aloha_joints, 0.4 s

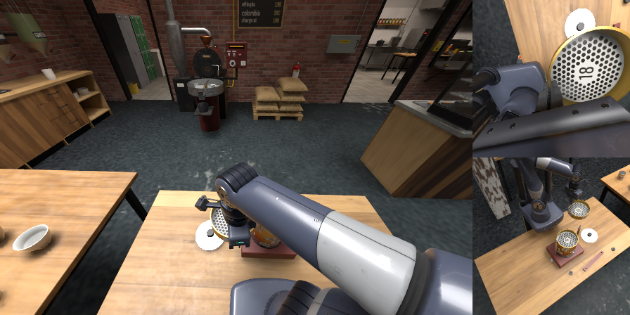R joints -44 -10 113 1 77 -54, 218 161 358, -2 1 -100, 99 13 -1, 3. Torso joints 539. Base. Camera 25 156 815, 77 2 -64, 3 -100 0
[-0.774, -0.179, 1.979, 0.020, 1.345, -0.936, 0.03, 0.539, 0.000, 0.000, 0.000]

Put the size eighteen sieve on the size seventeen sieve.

[-0.303, -0.197, 1.871, 0.005, 1.473, -1.321, 0.00, 0.539, 0.000, 0.000, 0.000]
